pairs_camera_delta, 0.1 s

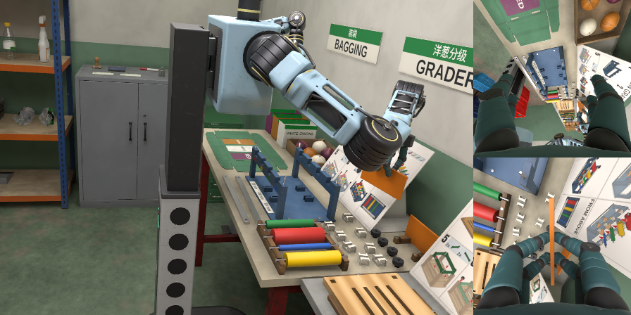R 422 33 1195, -11 89 44, 81 -17 55, 0, tips 19 -8 130, 19 8 131, -19 8 131, -19 -8 131. L 211 -298 1599, -9 99 -5, 100 9 3, 112, tips 19 66 131, 19 -66 131, -19 -66 131, -19 66 131. Base. Camera 620, 10 -93 -35

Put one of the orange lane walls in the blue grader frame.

R: position x=-54 y=-50 z=+39 rotation rx=+5.7 ry=-14.7 rz=-6.4 thumb thumb_x=+0 thumb_y=+23 thumb_z=-14 index index_x=+0 index_y=-36 index_z=-27 middle middle_x=+0 middle_y=-36 middle_z=-27 ring ring_x=+0 ring_y=+36 ring_z=-27 | L: position x=+0 y=+0 z=+0 | base forward=+0 left=+0 turn_left=+0.0
